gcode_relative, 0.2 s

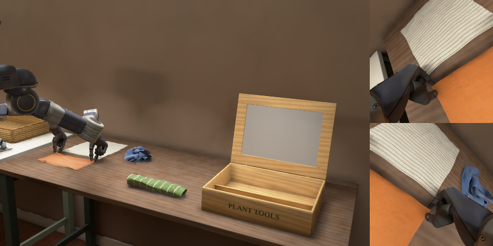R 562 -133 843, -40 0 -92, 92 0 -40, 4, tips 15 32 124, 16 61 126, 6 43 70, -10 41 61, -22 39 56. L 563 124 843, -40 0 -92, -92 0 40, 5, tips 15 -33 124, 16 -63 126, 6 -43 70, -10 -41 61, -21 -40 56. Base. Camera -911 -1407 1538, 86 44 -25, 46 -89 2

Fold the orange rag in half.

T1 G91 G1 X1.9 Y-0.2 Z0.9 A-0.1 B-3.0 C0.0 S18.3
T1 M100 (thumb) -0.1 -1.6 -0.3
T1 M100 (index) -0.6 1.7 0.0
T1 M100 (middle) 0.0 1.0 0.7
T1 M100 (ring) 0.1 0.0 1.3
T1 M100 (little) -0.2 0.2 1.1
T2 G91 G1 X2.0 Y-0.6 Z1.9 A0.1 B-2.7 C0.0 S18.1
T2 M100 (thumb) 0.3 0.9 -0.2
T2 M100 (index) 0.3 0.2 -1.0
T2 M100 (little) 0.0 0.3 1.3
